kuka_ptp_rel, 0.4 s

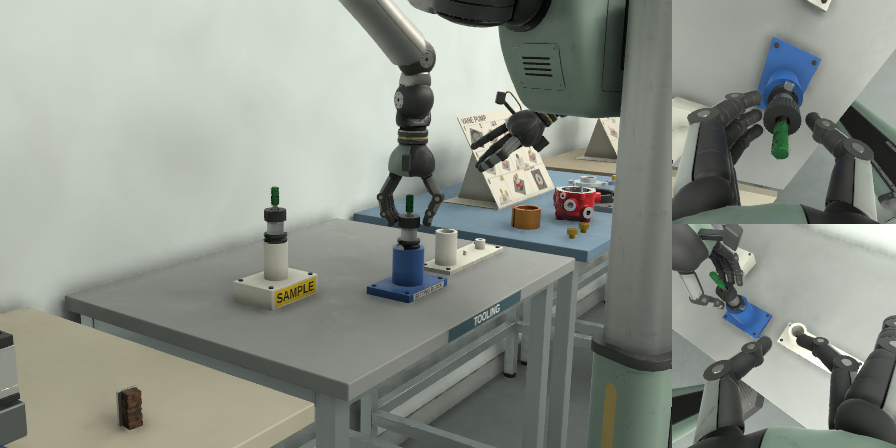R joints 55 71 -76 126 -32 -9 161, 488 -140 1100, 39 63 -67, 85 -53 0, 28, tips 0 -23 144, 23 103 129, 0 22 146, -23 102 130. L joints 104 12 -130 107 -51 2 -138, 456 70 1012, 1 1 -100, -76 -66 -1, 51, tips 0 35 145, 23 -33 147, 0 -34 147, -23 -33 147. Torso joints 923. Base. Camera -870 998 1369, 85 -48 -22, -50 -87 0

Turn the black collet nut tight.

R: PTP_REL {A1 0.16, A2 0.12, A3 0.11, A4 0.18, A5 -0.20, A6 0.05, A7 0.23}
R: GRIP(27.6)
L: PTP_REL {A1 -3.98, A2 3.09, A3 5.97, A4 -0.84, A5 -6.19, A6 -2.14, A7 44.92}
SET_torso({t1 -1.7})
